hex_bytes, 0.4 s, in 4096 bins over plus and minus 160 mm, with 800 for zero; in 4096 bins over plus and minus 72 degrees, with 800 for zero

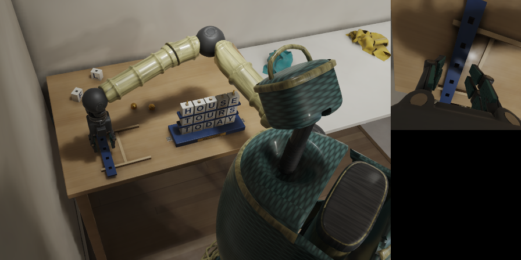R -290 1119 910, 0 100 0, 93 0 36, 56. Base. Camera 1178, 5 75 67, 100 -6 0

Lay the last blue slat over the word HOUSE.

80F80F94B800800800810800800800
